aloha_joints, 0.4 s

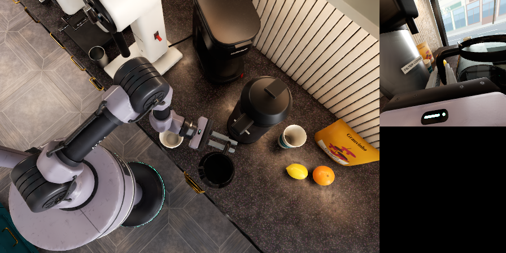R joints 5 65 118 88 -97 -145, 489 -262 160, 43 -89 -18, -90 -42 -6, 17. Torso joints 379. Camera 262 -277 1083, 18 18 -97, 71 -70 0
[0.088, 1.127, 2.058, 1.543, -1.697, -2.525, 0.15, 0.379]

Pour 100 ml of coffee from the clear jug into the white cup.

[-0.118, 1.026, 2.156, 1.614, -1.724, -2.281, 0.00, 0.379]
